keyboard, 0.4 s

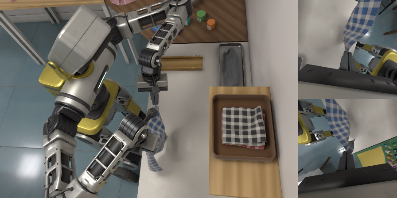R -173 869 274, -7 100 5, 94 8 -34, 2. L -140 942 482, -4 95 -32, -100 -4 1, 2. Base. Camera 1222, -15 88 46, 98 17 0

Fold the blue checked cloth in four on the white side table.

R> a13 f22 w4 q7 x1 L> a18 r9 w12 i8 e2 x2
